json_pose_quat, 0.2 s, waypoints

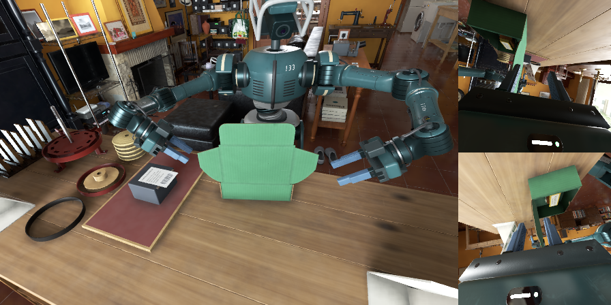R 557 -258 1046, -6 74 -67, -100 -6 3, 38. L 586 180 1034, 3 -85 -53, 100 5 -3, 56. Base. Camera 1078 -11 1450, -79 -17 -59, -16 98 -6
{"right": {"position": [0.557, -0.258, 1.046], "rotation": [0.272, -0.660, 0.630, 0.306], "gripper": 0.038}, "left": {"position": [0.586, 0.180, 1.034], "rotation": [0.345, 0.598, 0.637, -0.344], "gripper": 0.056}, "base": [0.000, 0.000, 0.000]}

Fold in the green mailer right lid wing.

{"right": {"position": [0.555, -0.229, 1.046], "rotation": [0.273, -0.661, 0.630, 0.303]}, "left": {"rotation": [0.345, 0.598, 0.636, -0.344]}}
